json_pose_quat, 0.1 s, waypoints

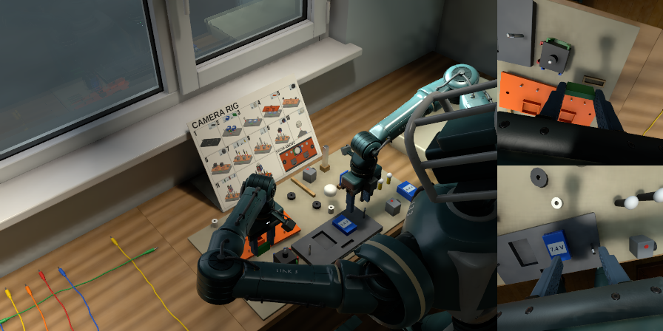R 382 -84 99, 0 1 -100, 0 -100 -1, 56. L 420 234 118, 1 0 -100, -2 100 0, 43. Base. Camera -318 773 1188, 62 -43 -65, -61 -79 -5
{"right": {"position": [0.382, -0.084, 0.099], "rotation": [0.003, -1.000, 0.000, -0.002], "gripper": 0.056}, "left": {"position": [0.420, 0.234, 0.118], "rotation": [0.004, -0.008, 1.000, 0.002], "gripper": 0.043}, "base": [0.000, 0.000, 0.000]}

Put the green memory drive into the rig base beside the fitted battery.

{"right": {"position": [0.373, -0.201, 0.101], "rotation": [-0.001, -1.000, -0.005, -0.003]}, "left": {"position": [0.379, 0.128, 0.125], "rotation": [0.003, -0.008, 1.000, 0.002], "gripper": 0.035}}
